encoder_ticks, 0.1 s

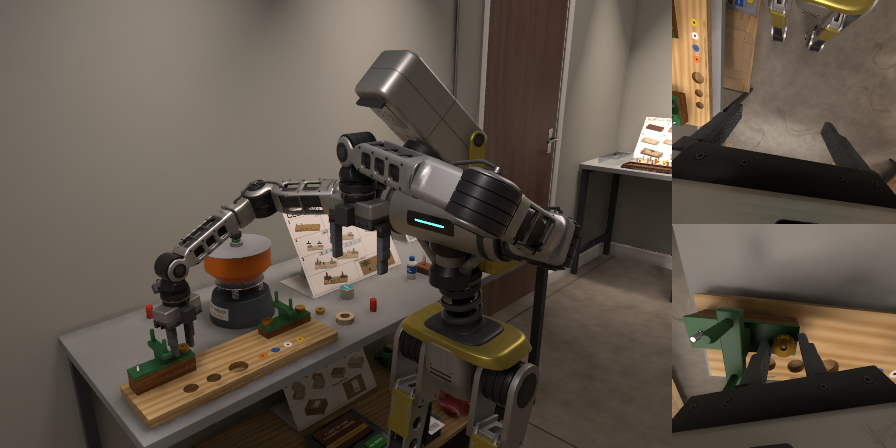R joints 84 66 -107 73 94 -68 -101, 456 -474 95, 0 0 -100, -95 -30 1, 39. L joints 116 9 -80 106 -61 95 -78, 276 -38 393, 0 0 -100, 0 100 0, 110. Torso joints 480. Base. Camera 939 638 773, -63 -71 -31, -74 67 -3
2999,2793,833,2877,3119,1275,903,39,3367,2145,1137,3258,1349,3128,1155,110,480,0,0,2048

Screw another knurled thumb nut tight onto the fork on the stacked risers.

2998,2793,832,2876,3119,1277,829,39,3366,2145,1136,3259,1348,3127,1156,110,480,0,0,2048
